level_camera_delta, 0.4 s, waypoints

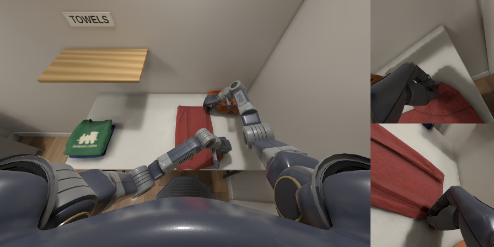R 152 678 496, -6 100 1, -98 -7 17, 0, tips 14 38 125, 16 52 126, 4 49 126, -13 47 121, -28 49 109. L 194 677 204, 0 100 0, -98 0 -17, 0, tips 15 -40 126, 23 -53 127, 4 -53 126, -13 -47 122, -27 -48 109. Base. Head 0 60. Camera 695, 0 87 50, 100 0 0

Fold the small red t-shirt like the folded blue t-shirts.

R500496500t504530487i503485494m501492496r500500500l501500500 L498492500t503470486i497519492m500509495r500500500l500500500 B500500500 E500499
